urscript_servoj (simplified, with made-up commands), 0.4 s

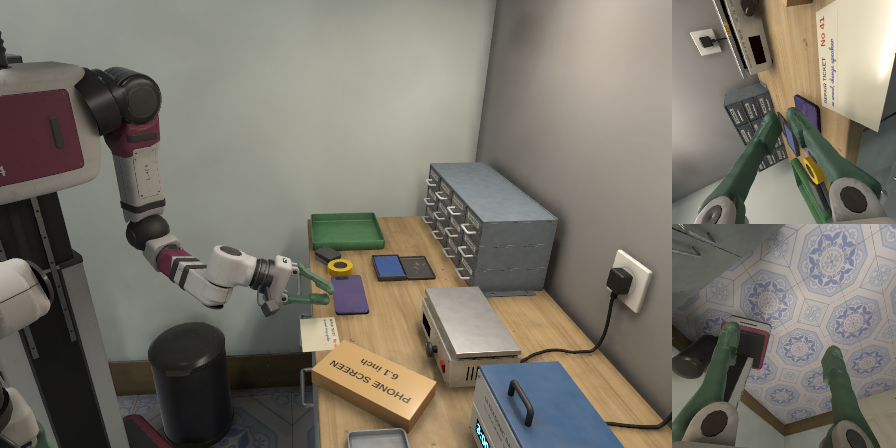R joints 53 7 64 12 -115 14, 562 -212 165, 0 0 -100, 0 -100 0, 100. L joints -6 -2 88 -68 -47 -8, 431 377 68, 61 69 -39, -23 -32 -92, 9. Torso joints 789. Camera 967 -222 589, -59 69 -41, 76 65 0
right: servoj([0.9334, 0.1189, 1.1223, 0.2093, -2.0116, 0.2372])
right: rq_move(0)
left: servoj([-0.1071, -0.0326, 1.5348, -1.1857, -0.8217, -0.1483])
left: rq_move(232)
set_torso([0.789])

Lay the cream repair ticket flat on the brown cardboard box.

right: servoj([0.9326, 0.1191, 1.1228, 0.2090, -2.0112, 0.2371])
left: servoj([-0.2388, 0.0016, 1.4334, -1.7942, -0.6040, 0.4580])
left: rq_move(179)
